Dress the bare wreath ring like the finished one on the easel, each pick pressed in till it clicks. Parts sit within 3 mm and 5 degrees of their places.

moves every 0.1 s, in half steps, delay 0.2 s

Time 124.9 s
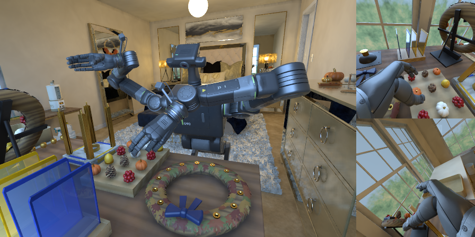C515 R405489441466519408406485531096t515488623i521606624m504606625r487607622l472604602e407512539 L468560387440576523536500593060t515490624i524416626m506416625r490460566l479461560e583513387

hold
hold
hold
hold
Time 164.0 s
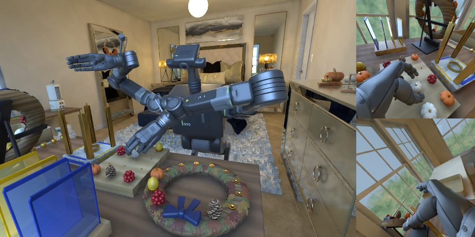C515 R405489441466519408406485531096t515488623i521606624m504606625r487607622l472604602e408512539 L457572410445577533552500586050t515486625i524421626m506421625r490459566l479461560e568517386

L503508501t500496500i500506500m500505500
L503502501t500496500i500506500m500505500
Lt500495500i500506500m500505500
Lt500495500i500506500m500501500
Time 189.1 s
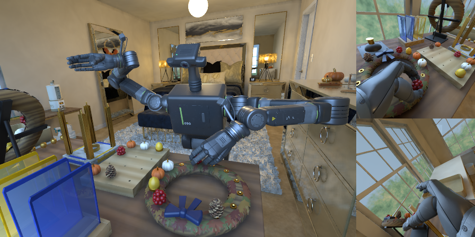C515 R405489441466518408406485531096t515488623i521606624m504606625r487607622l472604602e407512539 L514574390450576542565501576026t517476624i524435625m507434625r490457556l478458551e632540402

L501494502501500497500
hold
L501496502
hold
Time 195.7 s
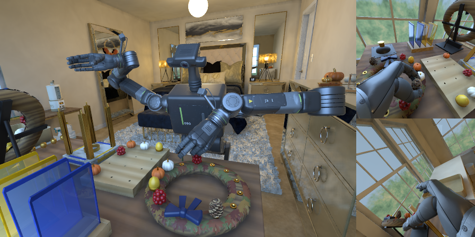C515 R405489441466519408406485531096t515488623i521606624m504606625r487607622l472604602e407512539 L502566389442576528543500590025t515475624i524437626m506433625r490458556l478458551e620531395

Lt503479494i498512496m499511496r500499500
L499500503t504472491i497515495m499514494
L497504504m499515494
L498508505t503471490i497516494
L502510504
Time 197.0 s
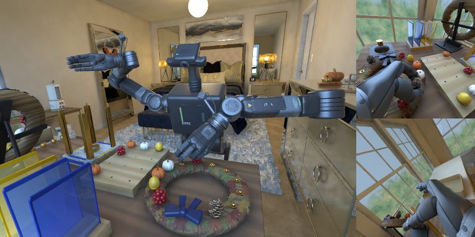C515 R405489441466518408406485531096t515488623i521606624m504606625r487607622l472604602e407512539 L501569390441576528544501590023t520473624i524436626m506435625r490457556l478458551e620533394

L501478502498500501500t500488495i499507498
hold
Lt501488495i499509497m500503499
Lt501487495i498510497m500505499
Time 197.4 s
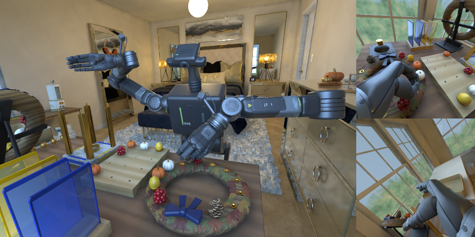C515 R405489441466519408406485531096t515488623i521606624m504606625r487607622l472604602e407512539 L501569390442576528544500590000t517455619i522447623m505448620r490457556l478458551e620532394

Li498511497
Lt501493498i498508498m500502500r499499498l500499499
Lt498509504i501498501m501495504r500503510l501503508
Lt498506504i501501501m501498504l501503509
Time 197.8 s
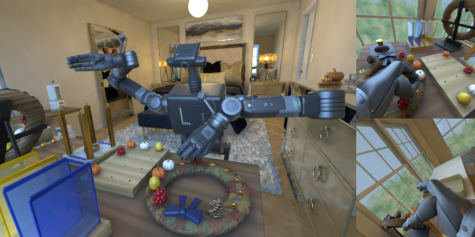C515 R405489441466519408406485531096t515488623i521606624m504606625r487607622l472604602e407512539 L501569390442576528544500590000t516454620i523447624m506449621r490457556l478458551e620532394

Lm501499503
Lt500500501i501503501m500503501
Lt500497500i500502500m500504500
Lt501495499i499503499m499502499
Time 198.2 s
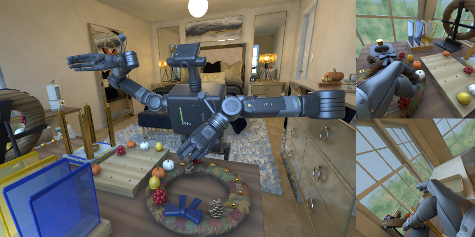C515 R405489441466518408406485531096t515488623i521606624m504606625r487607622l472604602e407512539 L501569390442576528544500590000t515461624i524447626m507446625r490460565l479461559e620532394

Lt502485495i497509496m499507496r500500498l500500498
Lt503480492i498509496m499509495r500500497l501500497
Lt502489496i499503498m500505498
Lt501497499i501498500m500501500r500500497l501499497
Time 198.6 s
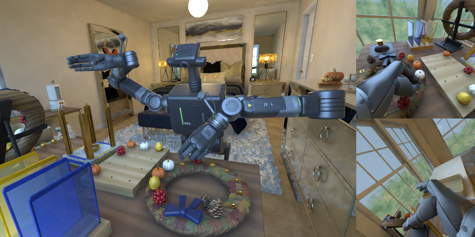C515 R405489441466519408406485531096t515488623i521606624m504606625r487607622l472604602e407512539 L501569390442576528544500590000t514459624i523452625m506449625r490460566l479461559e620532394

Lt501498499r500500497l500500497
Lt501497499l500500498
L501500502r500499498l500499499
L501502502l500499500
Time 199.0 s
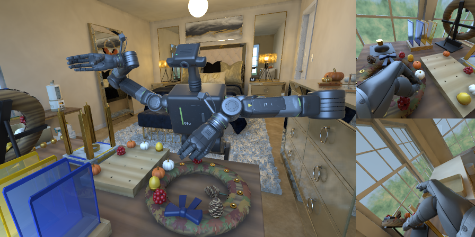C515 R405489441466519408406485531096t515488623i521606624m504606625r487607622l472604602e407512539 L501569390442576528544500590000t514460624i523453625m506450625r490460561l479461555e620532394

hold
L501502502
hold
L503502501
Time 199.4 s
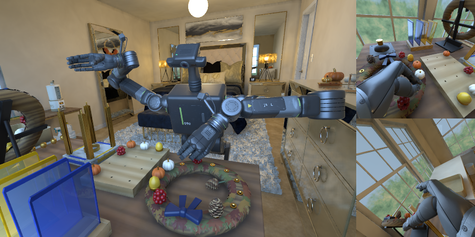C515 R405489441466519408406485531096t515488623i521606624m504606625r487607622l472604602e407512539 L501569390442576528544500590000t514460624i523453625m506450625r490459560l479460555e620533394

L503502501i501498501
hold
L501500502
L501500502
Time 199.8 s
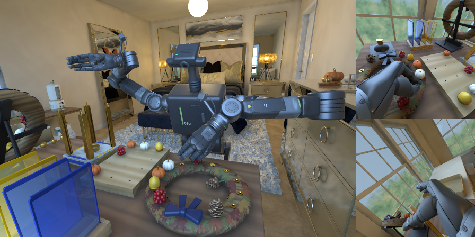C515 R405489441466519408406485531096t515488623i521606624m504606625r487607622l472604602e407512539 L502570390442576528544500590000t514460624i524452625m506450625r490459560l479460555e620533394

L501502502t500497499
hold
L501502502i499501500
L501502502i499501499
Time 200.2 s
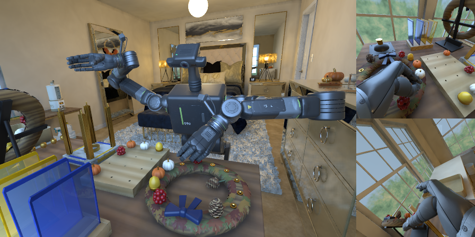C515 R405489441466519408406485531096t515488623i521606624m504606625r487607622l472604602e407512539 L501571390442576528544500590000t515459624i525450626m506450625r490459560l479460555e620533394

Lt500497499
L503502501
hold
L503502501
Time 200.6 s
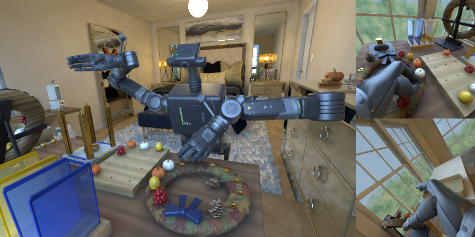C515 R405489441466519408406485531096t515488623i521606624m504606625r487607622l472604602e407512539 L501571390442576528544500590000t514459624i524450625m506450625r490459560l479460555e620534394

Li499502500
L501502502t500497499
L501502502
hold
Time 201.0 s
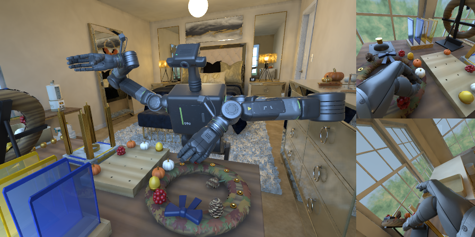C515 R405489441466519408406485531096t515488623i521606624m504606625r487607622l472604602e407512539 L502572390442576528544500590000t515459624i524450625m506450625r490459560l479460555e620534394

L501500502
L501502502
hold
L503502501
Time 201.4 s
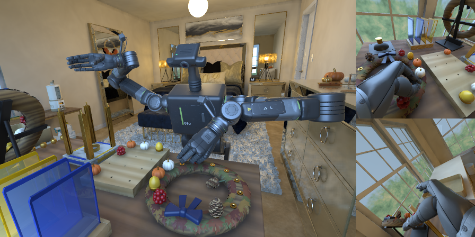C515 R405489441466519408406485531096t515488623i521606624m504606625r487607622l472604602e407512539 L501573390442576528544500590000t514459624i523450626m506450625r490459560l479460555e620534394

L503500501t500496499
L503502501
hold
L501502502
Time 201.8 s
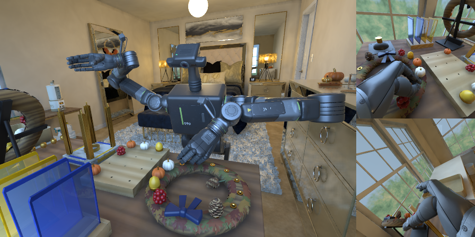C515 R405489441466519408406485531096t515488623i521606624m504606625r487607622l472604602e407512539 L502573390442576528544500590000t514459624i523450626m506450625r490459560l479460555e620535393

hold
L501502502
hold
L501502502
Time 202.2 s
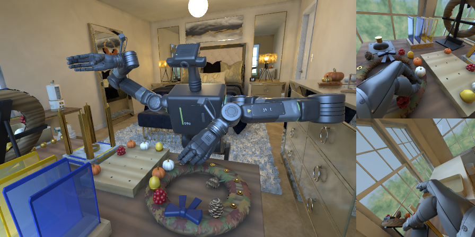C515 R405489441466519408406485531096t515488623i521606624m504606625r487607622l472604602e407512539 L502574390442576528544500590000t514459624i523450626m506450625r490459560l479460555e620535393

hold
L503502501
L503502501
hold
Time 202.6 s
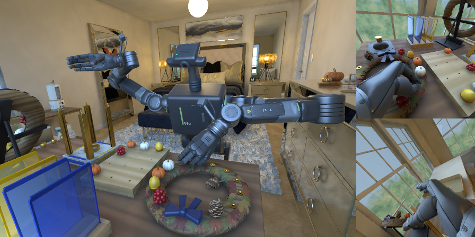C515 R405489441466519408406485531096t515488623i521606624m504606625r487607622l472604602e407512539 L501574390442576528544500590000t514459624i523450626m506450625r490459560l479460555e620536393

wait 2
L500498500
hold
L501496502
L502494504
L503496505
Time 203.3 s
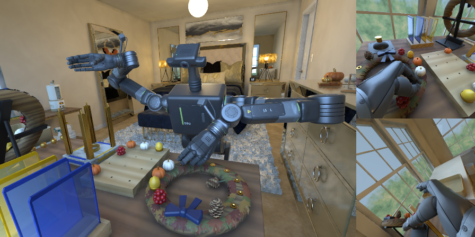C515 R405489441466519408406485531096t515488623i521606624m504606625r487607622l472604602e407512539 L501575390442576528544500590000t514459624i523450626m506450625r490459560l479460555e620536393

hold
L502500504
L501502502
hold
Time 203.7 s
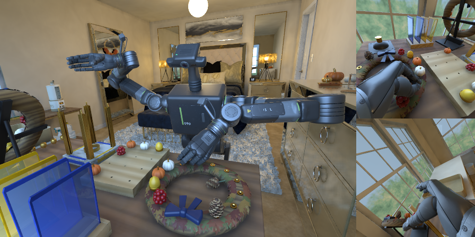C515 R405489441466519408406485531096t515488623i521606624m504606625r487607622l472604602e407512539 L502574390442576528544500590000t514459624i523450626m506450625r490459560l479460555e620536393

L501502502
L502502499
hold
L502504499
L503502501
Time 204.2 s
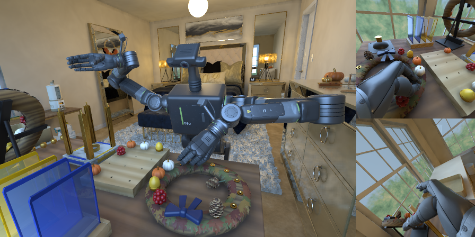C515 R405489441466518408406485531096t515488623i521606624m504606625r487607622l472604602e407512539 L502575390442576528544501590000t514459624i523450626m506450625r490459560l479460555e620536393

hold
hold
hold
L503500501
Lt500497499
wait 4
L504500498
L504498495
L504496494
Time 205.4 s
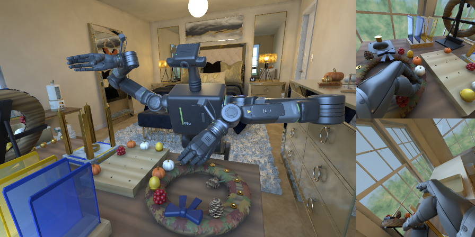C515 R405489441466519408406485531096t515488623i521606624m504606625r487607622l472604602e407512539 L502575390442576528544501590000t514459624i523450625m506450625r490459560l479460555e620536393

L500496500
L499498503
L498500505
L502502504
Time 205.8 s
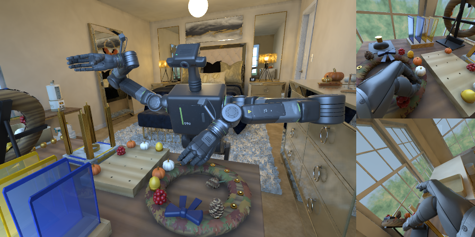C515 R405489441466519408406485531096t515488623i521606624m504606625r487607622l472604602e407512539 L502574390442576528544500590000t514459624i523451625m506450625r490459560l479460555e620536393

L502502504
L501502502
L501500497
L499498498
L498498501
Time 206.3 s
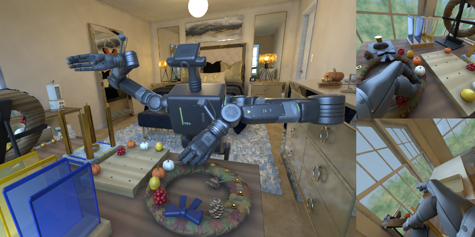C515 R405489441466518408406485531096t515488623i521606624m504606625r487607622l472604602e407512539 L502575390442576528544501590000t514459624i523451625m506450625r490459560l479460555e620536393

L500496500
L501494502
L500496504
hold
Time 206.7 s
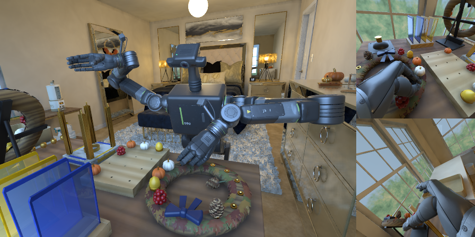C515 R405489441466519408406485531096t515488623i521606624m504606625r487607622l472604602e407512539 L501575390442576528544500590000t514459624i523451625m506451624r490459560l479460555e619536393

L502502504
hold
L503502501
hold
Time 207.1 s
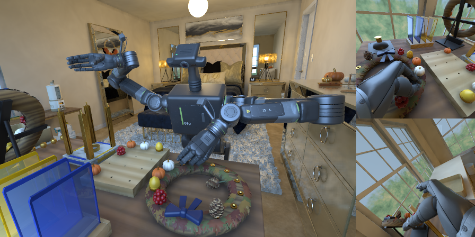C515 R405489441466519408406485531096t515488623i521606624m504606625r487607622l472604602e407512539 L501574390442576528544500590000t514459624i523451625m506450625r490459560l479460555e619536393

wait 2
L503498501
L505498502
hold
L505494502
hold
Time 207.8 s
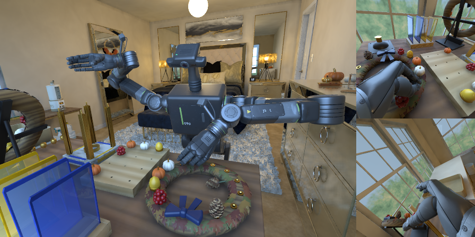C515 R405489441466519408406485531096t515488623i521606624m504606625r487607622l472604602e407512539 L502575390442576528544500590000t514459624i523451625m506450625r490459560l479460555e620536393

L503498501
hold
L501502502
L501502502
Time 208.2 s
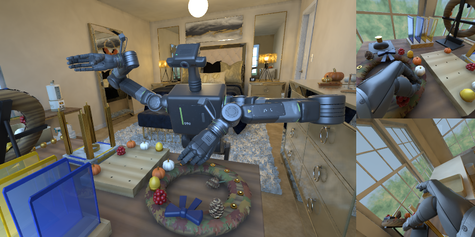C515 R405489441466518408406485531096t515488623i521606624m504606625r487607622l472604602e407512539 L502574390442576528544500590000t514459624i523451625m506450625r490459560l479460555e620536394

Lt500496499
L501502502
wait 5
L501500502
L503496501
hold
L503498501
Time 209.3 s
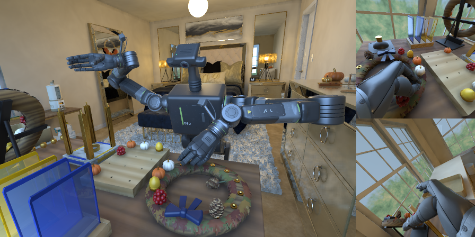C515 R405489441466519408406485531096t515488623i521606624m504606625r487607622l472604602e407512539 L502575390442576528544501590000t514459624i523451625m506450625r490459560l479460555e620537393

L501500502
L501502502
hold
L502502499
L502500499
L501498497
L503498496
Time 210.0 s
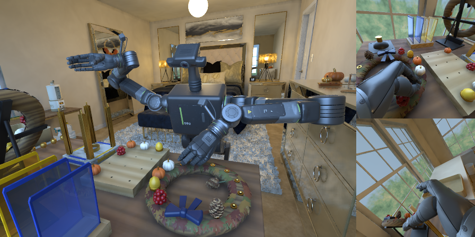C515 R405489441466518408406485531096t515488623i521606624m504606625r487607622l472604602e407512539 L502575390442576528544501590000t514459624i523451625m506450625r490459560l479460555e620537394

L503496496
L501494497
L500496500t500497498
L499500503m500501500
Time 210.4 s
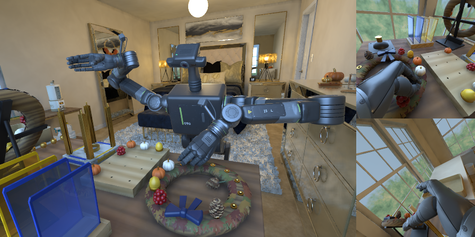C515 R405489441466519408406485531096t515488623i521606624m504606625r487607622l472604602e407512539 L502575390442576528544500590000t514459624i523451625m506450624r490459560l479460555e620537394

hold
L502502504t500497499
L501502502
hold
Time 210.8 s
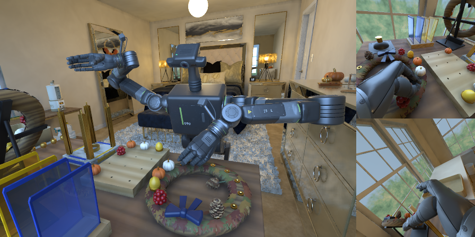C515 R405489441466518408406485531096t515488623i521606624m504606625r487607622l472604602e407512539 L502575389442576528544500590000t514459623i523451625m506450625r490459560l479460555e620536393

hold
L500498500
hold
L498496501
L496494502
hold
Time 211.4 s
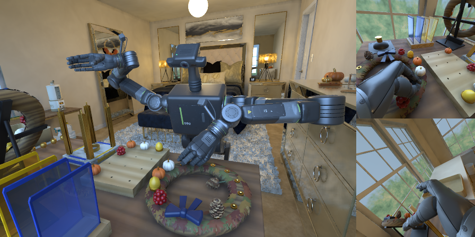C515 R405489441466519408406485531096t515488623i521606624m504606625r487607622l472604602e407512539 L502575389442576528544500590000t514460624i523451625m506451625r490459560l479460555e620537393

L498498501
hold
L503502501t500496499
L503502501
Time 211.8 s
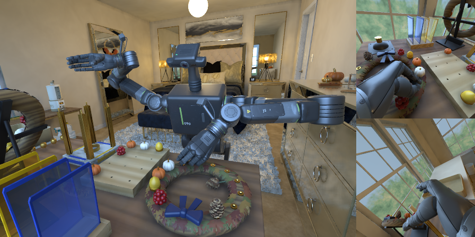C515 R405489441466519408406485531096t515488623i521606624m504606625r487607622l472604602e407512539 L501574389442576528544500590000t514459624i523451625m506450625r490459560l479460555e619536393

L503504501
hold
L504502503
L502498504
hold
L502498504
L501496506
